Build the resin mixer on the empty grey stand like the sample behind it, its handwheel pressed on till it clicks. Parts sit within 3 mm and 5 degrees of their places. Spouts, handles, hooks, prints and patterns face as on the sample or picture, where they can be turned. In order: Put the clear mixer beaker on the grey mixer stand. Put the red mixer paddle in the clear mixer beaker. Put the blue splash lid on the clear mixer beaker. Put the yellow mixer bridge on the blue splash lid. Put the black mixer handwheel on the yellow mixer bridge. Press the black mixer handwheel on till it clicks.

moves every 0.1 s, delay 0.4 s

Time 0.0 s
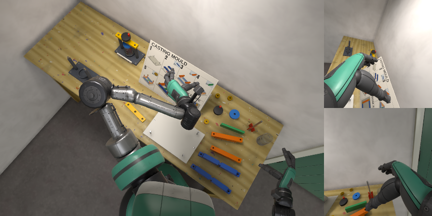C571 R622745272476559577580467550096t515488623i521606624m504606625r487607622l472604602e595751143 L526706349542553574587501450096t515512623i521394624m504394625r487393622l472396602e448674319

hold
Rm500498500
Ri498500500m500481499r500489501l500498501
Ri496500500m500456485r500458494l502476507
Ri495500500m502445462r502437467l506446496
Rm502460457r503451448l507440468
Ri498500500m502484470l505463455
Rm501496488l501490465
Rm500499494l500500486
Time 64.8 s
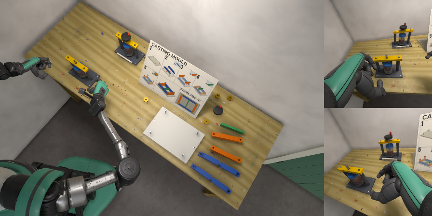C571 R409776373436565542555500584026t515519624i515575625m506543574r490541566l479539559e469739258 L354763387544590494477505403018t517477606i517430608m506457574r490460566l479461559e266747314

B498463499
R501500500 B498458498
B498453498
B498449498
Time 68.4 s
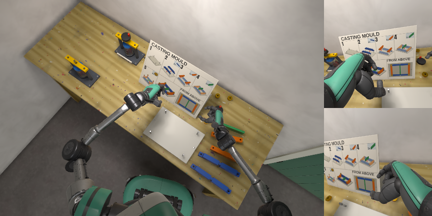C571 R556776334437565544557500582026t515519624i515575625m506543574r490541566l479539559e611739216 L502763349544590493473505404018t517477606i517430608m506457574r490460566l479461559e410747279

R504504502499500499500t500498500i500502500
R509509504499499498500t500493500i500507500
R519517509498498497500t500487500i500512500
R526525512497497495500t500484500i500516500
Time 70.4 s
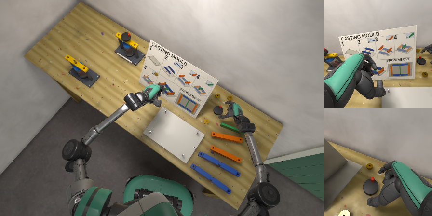C571 R592806348452584525546500589055t515499624i515594626m506543574r490541566l479539559e603739233 L502763349544590493473505404018t517477606i517430608m506457574r490460566l479461559e410747279

R499499501499501497500
R500499501
hold
hold
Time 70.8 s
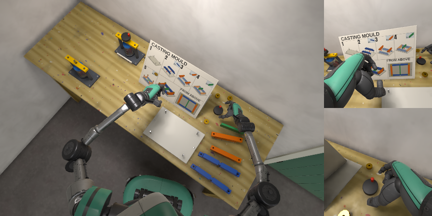C571 R592806348454586523546500589055t515499624i515594626m506543574r490541566l479539559e603738234 L502763349544590493473505404018t517477606i517430608m506457574r490460566l479461559e410747279

hold
R497503501t500505500i500496500
R495507502
R492513503t500502500i500499500
R491516504t500502500i500499500
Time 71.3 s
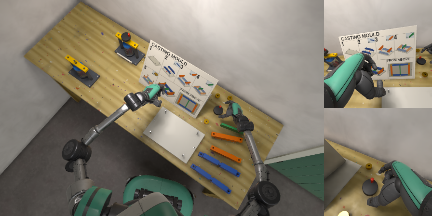C571 R592806348456587523547500588055t515499624i515594626m506543574r490541566l479539559e603738234 L502763349544590493473505404018t517477606i517430608m506457574r490460566l479461559e410747279

R492516504t500508500i500493500m500500499r500500499l500501499
R494515503t500502500i500499500m500501500r500499500l500501500
R497513501t500499500m500500501l500500501
R498510500t500496500m500500501r500500501
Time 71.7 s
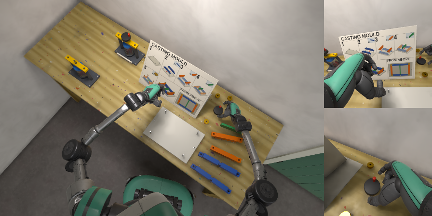C571 R589811350456587523547500589048t515504624i515590626m506543574r490541566l479539559e600740237 L502763349544590493473505404018t517477606i517430608m506457574r490460566l479461559e410747279

R500505500
hold
hold
hold
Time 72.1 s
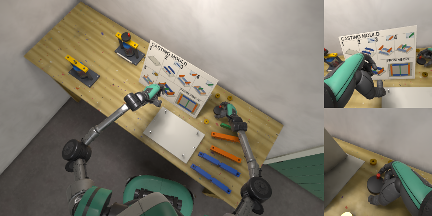C571 R588816350456587523547500588047t515504624i515590626m506543574r490540566l478539560e597743238 L502763349544590493473505404018t517477606i517430608m506457574r490460566l479461559e410747279

Rt500504500i500496500
hold
Rt500504500i500496500
Rt500504500i500496500
Rt500504500i500496500
Rt500504500i500496500
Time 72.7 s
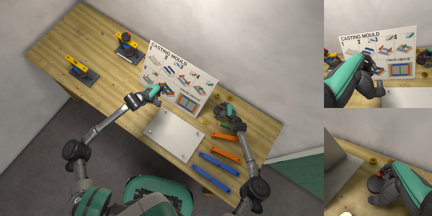C571 R588816350456587523547500588044t515507624i515587626m506543574r490540566l478539560e597743239 L502763349544590493473505404018t517477606i517430608m506457574r490460566l479461559e410747279

Rt500504500i500495500
hold
Rt500499500i500499500
Rt500504500i500495500m500500499r500500499l500500499
Rt500511499i501489499m500500497r500500497l501500497
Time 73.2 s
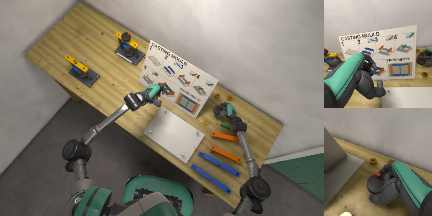C571 R588816350456587523547500588036t515511624i515582626m506543574r490540566l478539560e597743239 L502763349544590493473505404018t517477606i517430608m506457574r490460566l479461559e410747279

Rt501515498i502486498
R500496500m500500497r500500497l501501497
R500490500t501516498i501485498m500500497r500500497l501500497
R500480499500501500500m500500497r500500497l501500498
R500472497m500500497r500500497l500500498
R501464491500504500500m500500497r500500497l500500498
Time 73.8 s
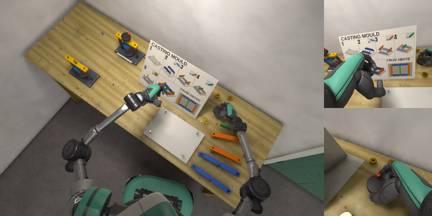C571 R588816350456587523547500588033t515513624i516579626m506543572r490540563l479539557e597743238 L502763349544590493473505404018t517477606i517430608m506457574r490460566l479461559e410747279

R500461482499507500500
R497461476499511500500m500500497r500501498l500501498
R492464477500514500500
R486468481500516500500
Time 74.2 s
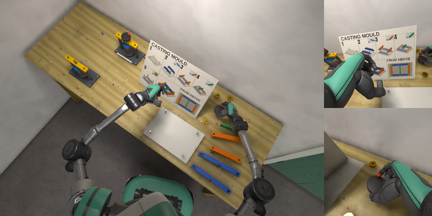C571 R588808350456587524548500588033t515513624i515579625m506544568r490540560l479539554e602737235 L502763349544590493473505404018t517477606i517430608m506457574r490460566l479461559e410747279

R481471484500518500500m500501498r499501499l500501499
R477472486500520500500
R475474488500521500500
R474475489500521500500r500501499l500501499
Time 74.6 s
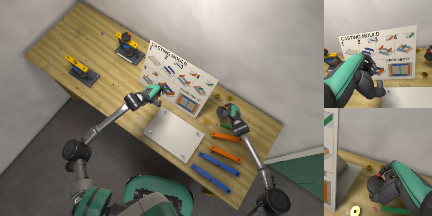C571 R586793341461587530561500579033t515513624i515579625m506544565r490541558l479540552e610732225 L502763349544590493473505404018t517477606i517430608m506457574r490460566l479461559e410747279

R474476490500521500500
R473477491500521500500
R472478491499521500500
R473480492499520500500
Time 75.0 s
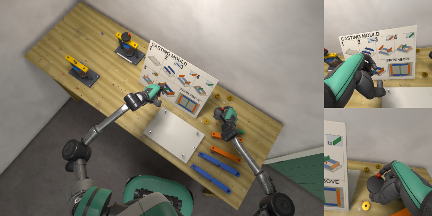C571 R576781335472587541583500556034t515513624i515579625m506545563r490542557l478541551e610731226 L502763349544590493473505404018t517477606i517430608m506457574r490460566l479461559e410747279

R475482494499518500500e480496529
R479486495499515500500e483492525
R485490496499511500500e487491518
R492495497499506500500e492494511
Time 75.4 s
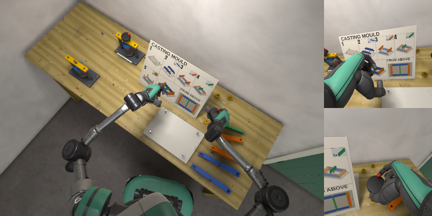C571 R567772332485586548595500531034t515513624i515579625m506545563r490542556l478542551e604732235 L502763349544590493473505404018t517477606i517430608m506457574r490460566l479461559e410747279

R497497499
hold
R500499500
hold
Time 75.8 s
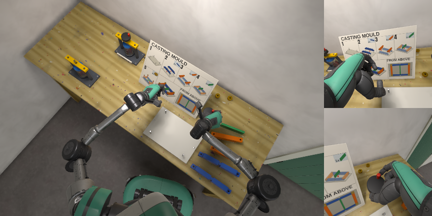C571 R561768331492587549599500515034t515513624i515579625m506545563r490542556l478542551e599729243 L502763349544590493473505404018t517477606i517430608m506457574r490460566l479461559e410746279

hold
B500503500
B501508500
B502514500
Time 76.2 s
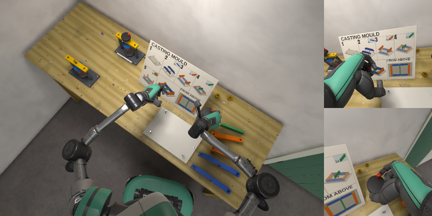C571 R561768331493587549599500515034t515513624i515579625m506545563r490542556l478542551e599729243 L502763349544590493473505404018t517477606i517430608m506457574r490460566l479461559e410747279

B503520500
B503526500
B504532500
B505537500
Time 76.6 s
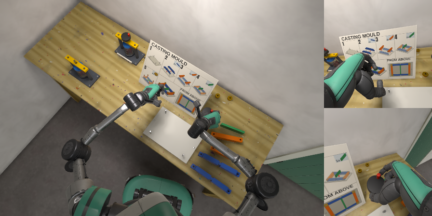C571 R559768331492587549599500515034t515513624i515579625m506545563r490542556l478542551e596729244 L500763350543590493473505404018t517477606i517430608m506457574r490460566l479461559e408747280

B506542501
B506546501
B507551501
B507555500
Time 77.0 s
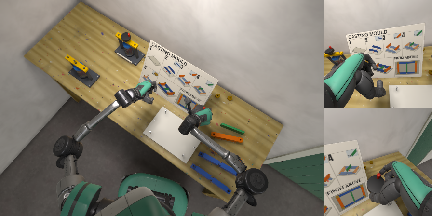C571 R545768336492587549599500515034t515513624i515579625m506545563r490542556l478542551e585729248 L486763355544590493473505404018t517477606i517430608m506457574r490460566l479461559e396747284

B508560500
B508563500
B509566501
B509568501
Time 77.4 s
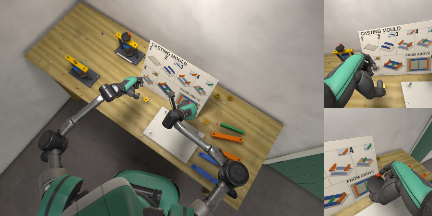C571 R528768343492587549599500515034t515513624i515579625m506545563r490542556l478542551e566729256 L469763362544590493474505404018t517477606i517430608m506457574r490460566l479461559e378747291

B510571501
B510573500
B510574501
B510574501
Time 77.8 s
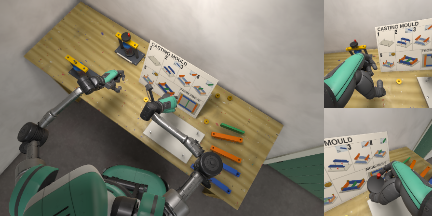C571 R503768353492587549599500515034t515513624i515579625m506545563r490542556l478542551e541729265 L444763371544590493474505404018t517477606i517430608m506457574r490460566l479461559e353747300

B510574501
B510574500
B509573500
B509572501
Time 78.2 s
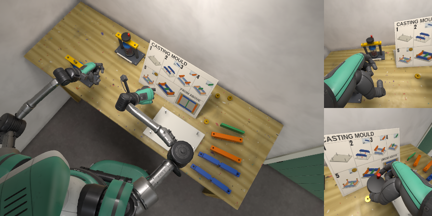C571 R475768364492587549599500515034t515513624i515579625m506545563r490542556l478542551e514729276 L416763382544590493474505404018t517477606i517430608m506457574r490460566l479461559e325747311

B509570501
B509568501
B509566500
B508563501
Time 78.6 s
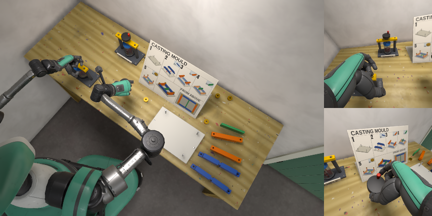C571 R443768375492587549599500516034t515513624i515579625m506545563r490542556l478542551e486729287 L384763394544590493474505404018t517477606i517430608m506457574r490460566l479461559e297747321

B508559501
B507554501
B507550500
B506546500
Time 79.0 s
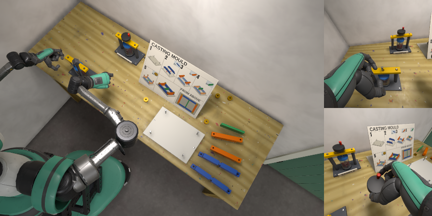C571 R418768385492587549599500516034t515513624i515579625m506545563r490542556l478542551e460729297 L359763403544590493474505403018t517477606i517430608m506457574r490460566l479461559e272747331

B506541500
B505536500
B504530500
B503525500
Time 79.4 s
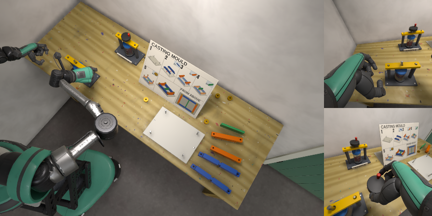C571 R401768391492587549599500516034t515513624i515579625m506545563r490542556l478542551e441729304 L343763409544590493474505403018t517477606i517430608m506457574r490460566l479461559e252747338

B502518500
B502513500
hold
hold
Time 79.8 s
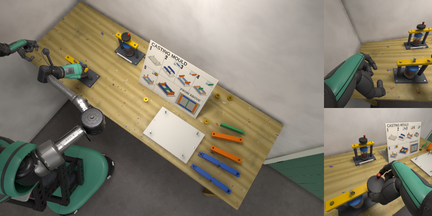C571 R389768396492587549599500516034t515513624i515579625m506545563r490542556l478542551e429729309 L330763414544590493474505403018t517477606i517430608m506457574r490460566l479461559e240747342

hold
hold
hold
hold
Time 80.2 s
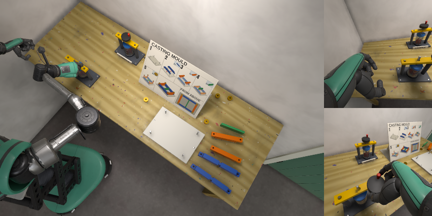C571 R386768397492587549599500516034t515513624i515579625m506545563r490542556l478542551e426729310 L327763415544590493474505403018t517477606i517430608m506457574r490460566l479461559e237747344

hold
hold
hold
R501500502500501500500
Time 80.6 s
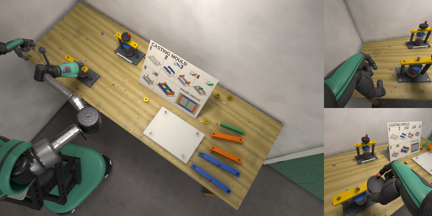C571 R386768397492587549599500516034t515513624i515579625m506545563r490542556l478542551e426729310 L328763415544590493474505403018t517477606i517430608m506457574r490460566l479461559e237747344

R500500506500503500500e496495506
R498501510501505500500e491493511
R497500512501507500500t502515498r500501500e488493513
R496499509500506500500e488494512
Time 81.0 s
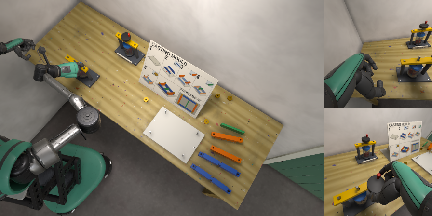C571 R387768397493587549599500515034t515513624i515579625m506545563r490542556l478542551e426729310 L328763415544590493474505403018t517477606i517430608m506457574r490460566l479461559e237747344

R496498505500504500500e491494509
R497499502e495497505
Re498498502
hold
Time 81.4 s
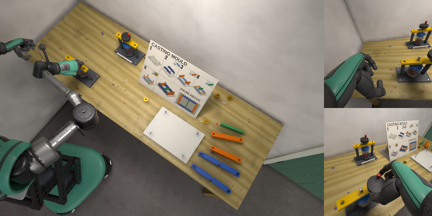C571 R386768401496587550600500508033t516514624i515579625m506545563r490543556l478542551e422726315 L328763415544590493475505403018t517477606i517430608m506457574r490460566l479461559e237747344

hold
hold
R498501503
R495502508e493495507
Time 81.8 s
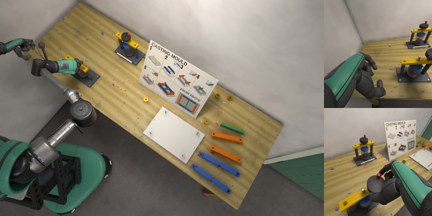C571 R385768402497587550600500506033t516514624i515579625m506545563r490543556l478542551e420725316 L328763415544590493474505403018t517477606i517430608m506457574r490460566l479461559e237747344

R490504514e487492512
R488505518499500501500e483494514
R488506517
R492505513
R495505507
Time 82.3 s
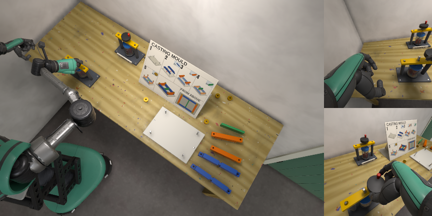C571 R384769404497587550600500506033t516514624i515579625m506545563r490543556l478542551e418724318 L328763415544590493474505403018t517477606i517430608m506457574r490460566l479461559e237747344

R499505503
R500506500
R501506499
R500506499
